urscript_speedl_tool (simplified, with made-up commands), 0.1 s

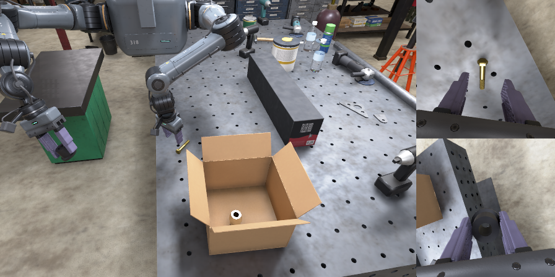R -422 535 544, 36 91 -22, -93 37 -2, 44. L -139 707 799, 8 98 19, -79 -5 61, 52. Base. Camera 811, 0 67 74, 100 0 0

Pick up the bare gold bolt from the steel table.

right: speedl(in_tool([0.000, 0.000, 0.000, 0.00, 0.00, 0.00]), a=5)
right: rq_move(147)
left: speedl(in_tool([-0.015, -0.022, 0.032, 0.01, -0.32, -0.49]), a=5)
left: rq_move(114)
set_base([0.000, 0.000, 0.00])
